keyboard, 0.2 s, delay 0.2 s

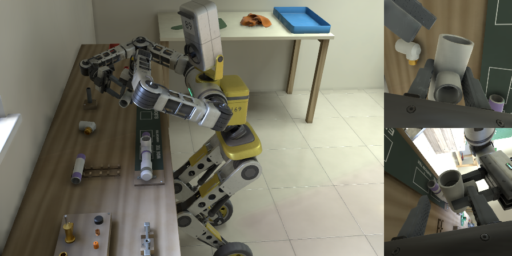R -302 796 1614, 79 26 -56, 25 -96 -10, 55. L -262 803 1553, -37 93 6, 91 38 -15, 40. Base. Camera 953, 1 52 85, 100 -2 0

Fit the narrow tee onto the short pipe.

R> a13 f6 s9 i6 e5 j3 L> d21 f25 s10 q4 l6 x10
